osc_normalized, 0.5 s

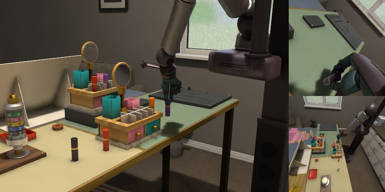R 328 189 101, 0 0 -100, 51 -86 0, 15, tips 15 30 124, 24 59 126, 6 61 125, -10 43 56, -22 42 51. Base. Camera -610 1138 452, 73 -64 -24, -65 -76 1

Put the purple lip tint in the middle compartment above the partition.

[-0.080, 0.315, 0.589, -0.010, -0.012, 0.282, 1.00, -0.002, 0.010, -0.006, 0.001, -0.010, -0.004, 0.001, -0.008, -0.002, 0.000, 0.000, 0.000, 0.000, 0.000, 0.000, 0.000, 0.000, 0.000]
